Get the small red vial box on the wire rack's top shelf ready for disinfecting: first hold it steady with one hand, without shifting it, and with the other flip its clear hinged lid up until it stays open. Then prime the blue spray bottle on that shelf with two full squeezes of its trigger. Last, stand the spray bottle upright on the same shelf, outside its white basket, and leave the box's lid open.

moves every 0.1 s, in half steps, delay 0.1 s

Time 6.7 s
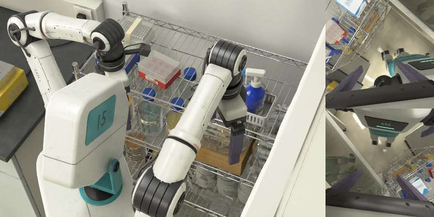C550 R526761442500600500468500595128e491721381 L461781484500600500532500405128e402739522

hold
R500504500 L500504500
R500516500e500516500 L500516500e500516500
R500530500e500534500 L500530500e500532500
R500542500e500542500 L500542500e500542500
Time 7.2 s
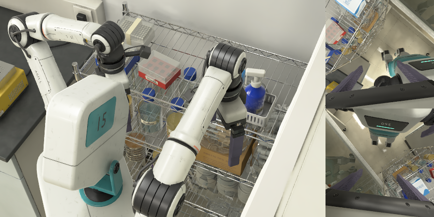C550 R526764442500600500468500595128e491724381 L461785484500600500532500405128e402743522

R500552500e500540496 L500552500e499544503
R500550500e500538496 L500550500e499544503
R500540500e500538500 L500542500e501540502
R500536500e498538501 L500536500e500538500
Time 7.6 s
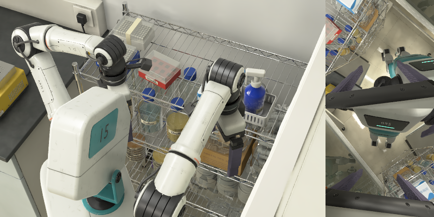C550 R526775442500600500468500595128e491733380 L461795484500600500532500405128e402753523

R500538500e500538500 L500538500e500538500
R500536500e501540502 L500536500e500538500
R500538500e500540500 L500536500e500538500
R500538500e500540500 L500536500e499538498
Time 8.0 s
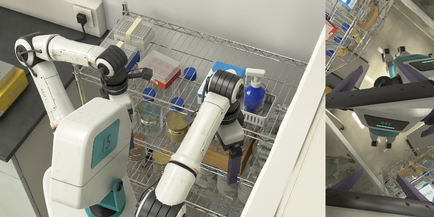C550 R526784442500600500468500595128e491742380 L461804484500600500532500405128e402761523

R500528500e500542504 L500530500e500536496
R500514500e500530506 L500514500e500522496
hold
hold
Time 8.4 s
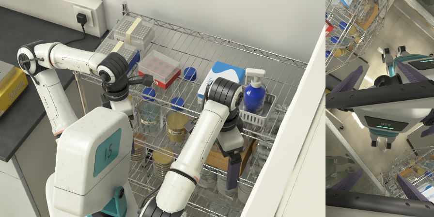C550 R526787442500600500468500595128e491748381 L461807484500600500532500405128e402766522

hold
hold
R497504508501504504497 L503502514501496497500
R491508516505508507492e516506502 L508500531504492494500
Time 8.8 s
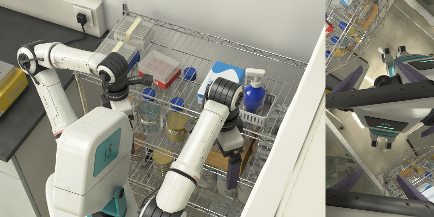C550 R526788442500600500468500595128e491748381 L461808484500600500533500405128e402766522

R487512527507510512500e526510501 L512498547505488492500
R484514532508514516486e533512502 L514496559507484491500
R482516541510518520500e536514503 L518496573510480487500
R478520547511520522492e537516503 L519496583513476484500e475520503
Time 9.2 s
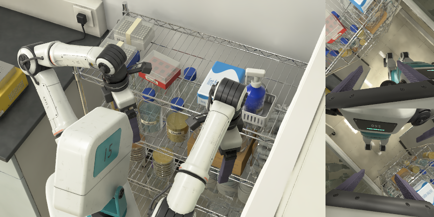C550 R522791450488599508480490597113e498750382 L465807498508599506545502410128e400772527

R477520550513520523500e537518501 L520496591513476484500e461508483
R477520550513522523493e536518499 L521494593513476484500e459502473
R479518551513522523500 L521494593515474483500e466498474
R478518554513522523492 L522492595515474483500e475498480
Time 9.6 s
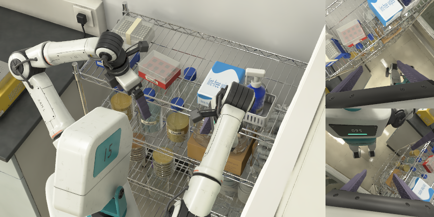C550 R518795460475595518497480598098e504753382 L469806516517597516559503419128e393774524

R477520552513522523500 L520492595515474483500e487506494
R477520552513522523492 L520494595515474483500e496512506
R477518556513522523500 L520494591513476484500e497512510
R477516563513522523493 L519496583513478484500
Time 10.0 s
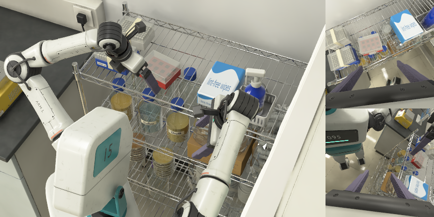C550 R512799473462586534520472594082e509756382 L474804539524592531576502435128e390776523

R474516570514522525500 L519504570510482487500
R472518577514520525492 L517516554508488493500
R472518577513520523500e508516520 L513522534505494496500
R471516576513522523492e503514518 L508522516
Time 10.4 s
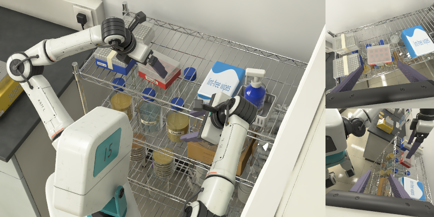C550 R506803490453574549540469586067e512760386 L477807551527589538582500443128e391779526

R473516575513522523500 L504512505
R475516574513522523493
R476516570513522523500
R477514567513522523492
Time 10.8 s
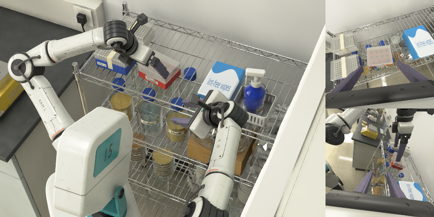C550 R501807504451562562557470576052e514763390 L478809552527588538582500443128e391780527

R478516564513522523500e510518515
R481516561513522523492e510518515
R483516556515524522500
R484516551515522522493
